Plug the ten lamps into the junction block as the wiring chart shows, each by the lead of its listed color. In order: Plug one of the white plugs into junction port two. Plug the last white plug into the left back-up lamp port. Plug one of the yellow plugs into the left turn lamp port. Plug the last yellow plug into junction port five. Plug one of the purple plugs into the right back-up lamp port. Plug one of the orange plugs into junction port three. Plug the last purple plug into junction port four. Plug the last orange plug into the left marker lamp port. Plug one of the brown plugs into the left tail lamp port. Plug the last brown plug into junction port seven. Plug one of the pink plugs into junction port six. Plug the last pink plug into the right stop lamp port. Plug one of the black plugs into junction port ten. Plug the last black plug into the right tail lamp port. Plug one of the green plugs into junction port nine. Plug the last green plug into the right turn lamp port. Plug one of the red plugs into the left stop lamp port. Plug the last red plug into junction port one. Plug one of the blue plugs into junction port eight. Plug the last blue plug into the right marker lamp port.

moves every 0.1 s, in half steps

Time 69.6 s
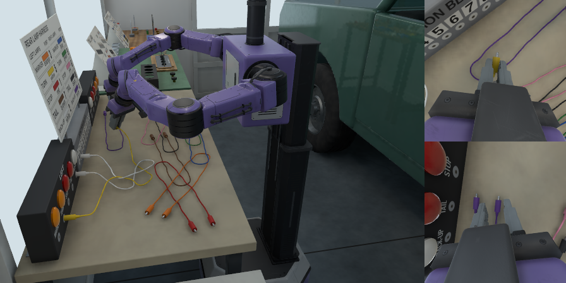C527 R392643621474587543585500552032e457580663 L409638550458587527554500584013e482593468

L479492466500452500500
L479496466500452500500e496486505
L480502467500452500500e495494508
L480508470500452500500
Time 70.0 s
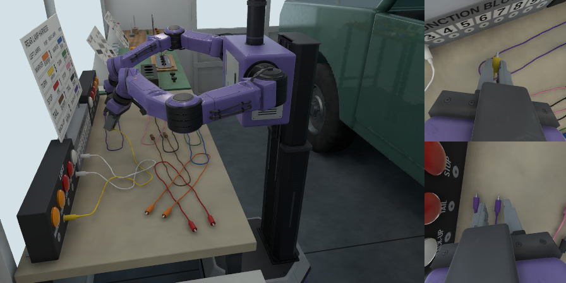C527 R392643621474587543585500552032e457581663 L406638544452587514528500596013e482591469

L479512473498452501500
L478516476498452501500
L478518478498452501500
L477522481500454500500e484498531
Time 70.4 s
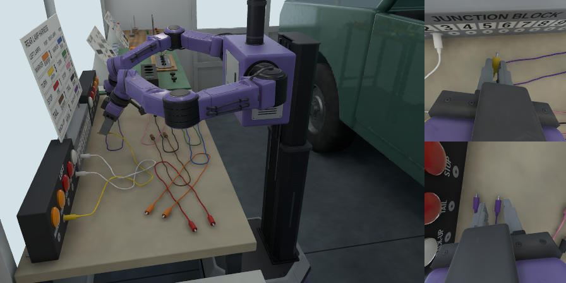C527 R392643621474587543585500552032e457580663 L402640540450587500501501600013e479589473

L471526483500462500500e485510533
L467530485500472500500
L465530488500484500500
L469526491
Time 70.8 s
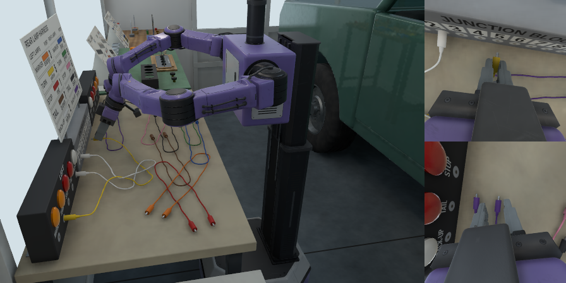C527 R392643621474587543585500552032e457580663 L397645537451587491482501598013e477590478

L478518495
hold
hold
hold
L493498497
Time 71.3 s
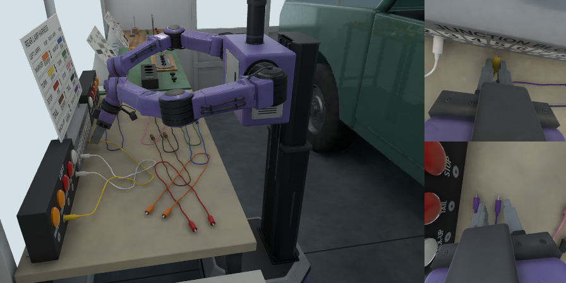C527 R392643621474587543585500552032e457580663 L394647537451587490481500598013e476592480

L485498495
L478498495
L474498495
L469498495501500502500
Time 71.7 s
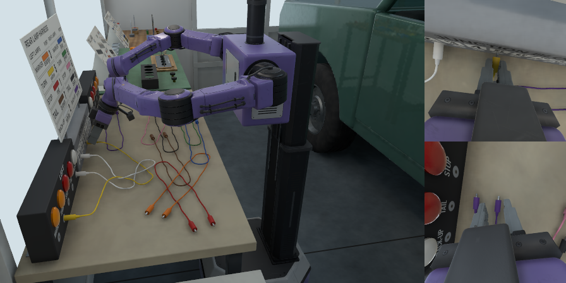C527 R392643621474587543585500552032e457580663 L391647536451587490481501598013e476591481

L465498493
Le496508509
L472500491
hold
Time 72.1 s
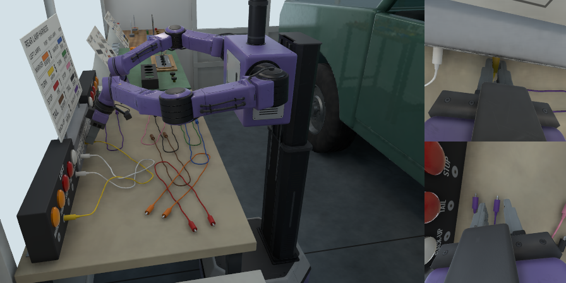C527 R393643622473586543585501552032e457581663 L389647536453588491481500598013e475592483

hold
R495504499
hold
L485502495
L496502498
